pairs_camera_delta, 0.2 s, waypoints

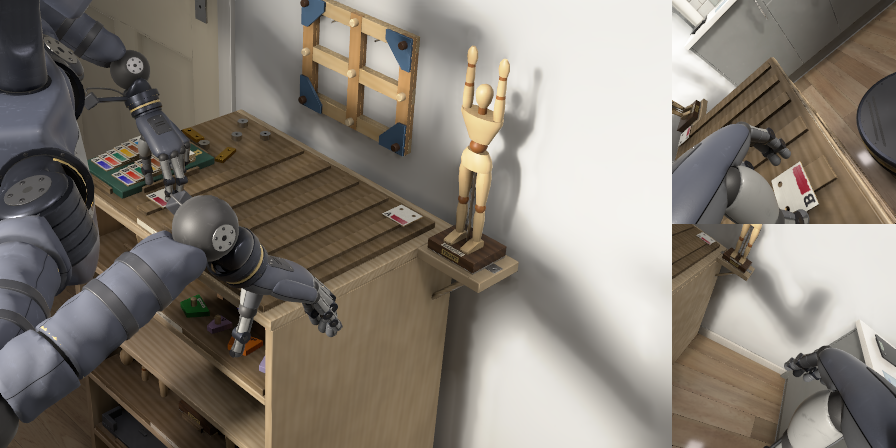R -71 136 1395, -3 85 53, 84 -26 48, 96, tips 15 -12 123, 21 106 124, 4 106 125, -13 107 122, -28 104 102. L -328 -71 2096, -4 85 53, -68 -41 61, 59, tips 15 -10 125, 24 -83 125, 6 -84 126, -10 -40 65, -21 -39 59. Base. Camera 1109, 4 -85 -53

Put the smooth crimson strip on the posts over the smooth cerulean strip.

R: position x=+0 y=+0 z=+0 | L: position x=+0 y=+1 z=+1 rotation rx=+0.0 ry=+0.0 rz=-0.2 grip=+1 thumb thumb_x=+0 thumb_y=+0 thumb_z=+0 index index_x=+0 index_y=+0 index_z=+0 middle middle_x=+0 middle_y=+0 middle_z=+0 ring ring_x=+0 ring_y=+0 ring_z=+0 little little_x=+0 little_y=+0 little_z=+0 | base forward=+0 left=+0 turn_left=+0.0
